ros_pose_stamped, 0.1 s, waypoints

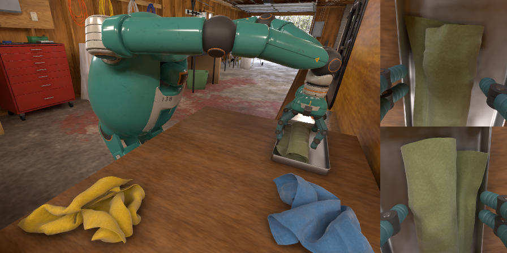R 610 23 846, -7 -1 -100, -100 -4 7, 81, tips 0 -50 145, 12 49 147, -12 48 146. L 605 158 848, -5 0 -100, 100 5 -5, 82, tips 0 50 146, 12 -49 147, -12 -49 147. Base. Camera 619 -647 1138, -47 78 -41, 85 53 3
right_pose: {position: {x: 0.6103, y: 0.0229, z: 0.8460}, orientation: {x: 0.721, y: -0.692, z: -0.022, w: 0.027}}
right_gripper: {position: 0.0815}
right_thumb: {thumb_x: 0.0000, thumb_y: -0.0499, thumb_z: 0.1453}
right_index: {index_x: 0.0115, index_y: 0.0489, index_z: 0.1466}
right_middle: {middle_x: -0.0115, middle_y: 0.0484, middle_z: 0.1464}
left_pose: {position: {x: 0.6053, y: 0.1579, z: 0.8484}, orientation: {x: -0.691, y: -0.723, z: 0.020, w: 0.019}}
left_gripper: {position: 0.0816}
left_thumb: {thumb_x: 0.0000, thumb_y: 0.0501, thumb_z: 0.1455}
left_index: {index_x: 0.0115, index_y: -0.0486, index_z: 0.1466}
left_middle: {middle_x: -0.0115, middle_y: -0.0486, middle_z: 0.1466}
base: {forward: 0.0000, left: 0.0000, turn_left: 0.000}

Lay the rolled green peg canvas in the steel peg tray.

right_pose: {position: {x: 0.6050, y: 0.0231, z: 0.8454}, orientation: {x: 0.721, y: -0.692, z: -0.018, w: 0.021}}
right_gripper: {position: 0.1082}
right_thumb: {thumb_x: 0.0000, thumb_y: -0.0636, thumb_z: 0.1452}
right_index: {index_x: 0.0115, index_y: 0.0626, index_z: 0.1465}
right_middle: {middle_x: -0.0115, middle_y: 0.0621, middle_z: 0.1463}
left_pose: {position: {x: 0.5998, y: 0.1575, z: 0.8474}, orientation: {x: -0.690, y: -0.723, z: 0.020, w: 0.019}}
left_gripper: {position: 0.1083}
left_thumb: {thumb_x: 0.0000, thumb_y: 0.0637, thumb_z: 0.1455}
left_index: {index_x: 0.0115, index_y: -0.0622, index_z: 0.1466}
left_middle: {middle_x: -0.0115, middle_y: -0.0623, middle_z: 0.1466}
base: {forward: 0.0003, left: -0.0001, turn_left: 0.000}
